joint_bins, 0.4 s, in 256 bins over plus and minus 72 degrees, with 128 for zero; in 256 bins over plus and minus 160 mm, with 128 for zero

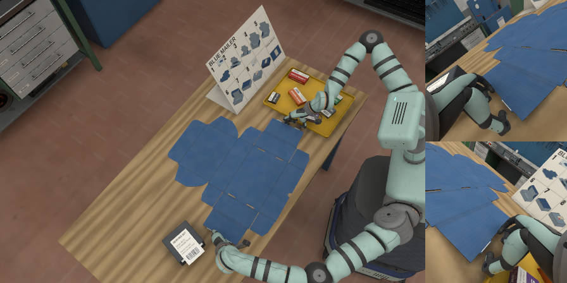R joints 122 76 -113 127 64 -53 118, 539 -161 6, -1 24 -97, 100 -2 -2, 28, tips 13 11 90, 13 67 92, 6 36 62. L joints 76 73 -50 54 135 -75 -9, 672 422 9, -11 -21 -97, -91 42 1, 28, tips 13 -11 90, 13 -66 91, 5 -37 63. Torso joints 106. Base. Camera 462 708 1423, 25 -42 -87, -93 -34 -10

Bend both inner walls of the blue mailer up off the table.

128 133 132 129 127 135 126 91 128 128 128 128 128 128 128 128 128 131 127 131 123 137 119 132 93 128 128 128 128 127 128 128 128 128 128 128 128 128
